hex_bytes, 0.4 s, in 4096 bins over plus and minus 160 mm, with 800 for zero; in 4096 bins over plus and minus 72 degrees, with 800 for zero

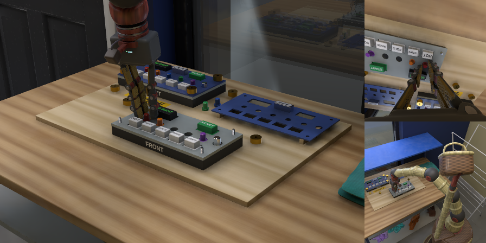R -96 523 1193, 9 99 10, -89 3 45, 19. Base. Camera 589, -1 42 91, 100 3 0

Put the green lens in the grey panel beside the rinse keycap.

7F17F87A37FC7FB810DF6800800800
